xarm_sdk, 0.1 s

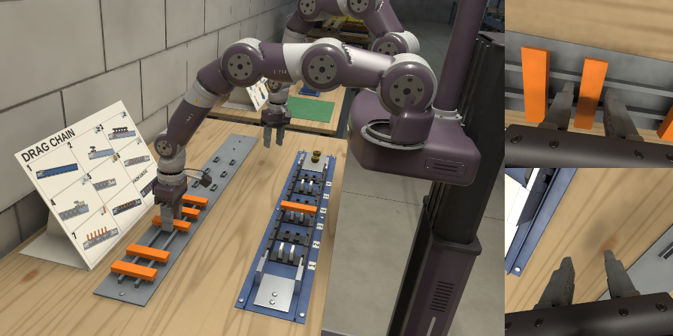R 399 -343 79, 0 -1 -100, 71 71 0, 42. L 555 184 33, 0 0 -100, 1 100 0, 41. Base. Camera 164 1043 656, 19 -88 -44, -97 -25 7
right.set_servo_cartesian([398.6, -342.6, 79.0, -179.9, 0.4, 135.2])
right.set_gripper_position(379)
left.set_servo_cartesian([555.4, 184.1, 33.3, -180.0, 0.1, 179.6])
left.set_gripper_position(373)
base.move(0.0, 0.0, 0.0)

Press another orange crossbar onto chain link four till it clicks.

right.set_servo_cartesian([398.7, -342.6, 79.0, -180.0, 0.4, 135.2])
left.set_servo_cartesian([555.1, 184.4, 33.7, -180.0, 0.0, 179.6])
left.set_gripper_position(0)
base.move(-0.1, 0.1, 0.0)
